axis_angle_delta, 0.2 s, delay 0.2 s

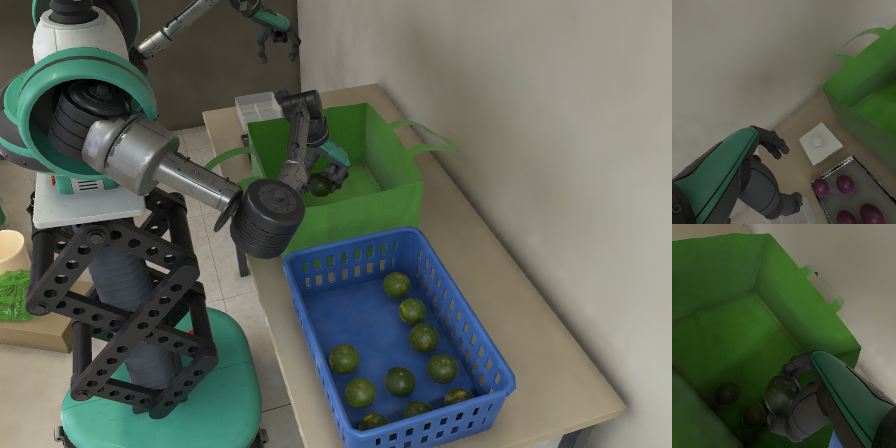R 425 -47 171, -30 -9 -95, 92 23 -31, 46, tips 15 17 124, 24 78 126, 7 78 125, -10 42 56, -22 41 51. L 446 389 268, -1 0 -100, -100 1 1, 57, tips 15 -11 124, 24 -82 126, 6 -83 125, -10 -41 66, -21 -40 59. Base. Camera 146 -1065 990, 22 72 -66, 95 -30 0

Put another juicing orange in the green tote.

right position: -0.2 1.7 -9.6; rotation: 0.61 -0.72 0.32 0.4; gripper: 3.1; thumb: 0.1 1.6 -0.3; index: -0.1 -0.9 -0.2; middle: 0.0 -0.8 -0.2; ring: 0.0 0.0 0.0; little: 0.1 0.0 0.0
left position: 0.0 0.0 0.0; gripper: 5.7; thumb: 0.0 0.0 0.0; middle: 0.0 0.0 0.0; ring: 0.0 0.0 0.0; little: 0.0 0.0 0.0
base: 0.0 0.0 0.0
